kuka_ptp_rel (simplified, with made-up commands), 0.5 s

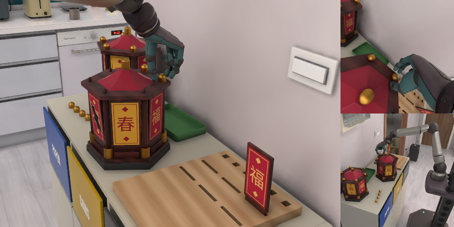R joints 45 33 58 85 -34 41 9, 636 -16 1124, 0 0 -100, 99 15 0, 32, tips 15 23 125, 24 70 125, 6 71 125, -10 40 66, -21 39 60. Torso joints 700. Base. Camera 155 -830 1450, 48 77 -42, 85 -52 2

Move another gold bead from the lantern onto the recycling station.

PTP_REL {A1 -0.19, A2 0.09, A3 -0.16, A4 -0.05, A5 -0.07, A6 -0.08, A7 0.07}
GRIP(20.5)
SET_thumb({thumb_x -0.1, thumb_y 6.0, thumb_z 0.0})
SET_index({index_x -1.0, index_y -6.9, index_z 0.0})
SET_middle({middle_x -0.1, middle_y -6.8, middle_z 0.3})
